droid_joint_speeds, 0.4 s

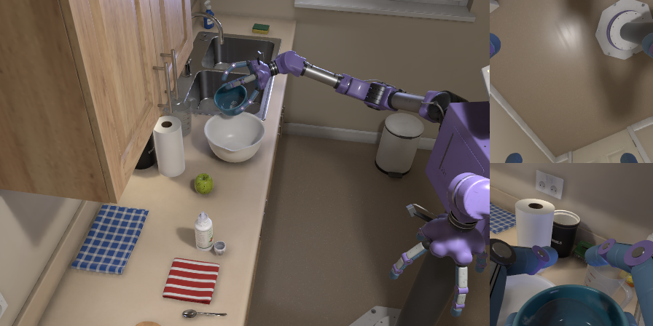R joints 28 59 69 114 -51 89, 772 -659 276, 94 24 -23, 7 -83 -55, 119, tips 0 -35 179, 35 0 179, 2 104 181, -105 -3 180. L joints 24 135 129 -72 103 -95, 329 363 384, 0 0 -100, 0 -100 0, 195, tips 0 110 179, 110 0 179, 0 -110 179, -110 0 179. Camera 888 1013 1376, -8 -73 -67, -99 10 2

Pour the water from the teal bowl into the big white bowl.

[-0.04, 0.01, 0.08, -0.11, 0.02, -0.03, 0.47, 0.000, 0.000, 0.000, 0.000, 0.000, 0.000, 0.000, 0.000, 0.000, 0.000, 0.000, 0.000, 0.00, 0.00, 0.00, 0.00, 0.00, 0.00, 0.00, 0.000, 0.000, 0.000, 0.000, 0.000, 0.000, 0.000, 0.000, 0.000, 0.000, 0.000, 0.000]
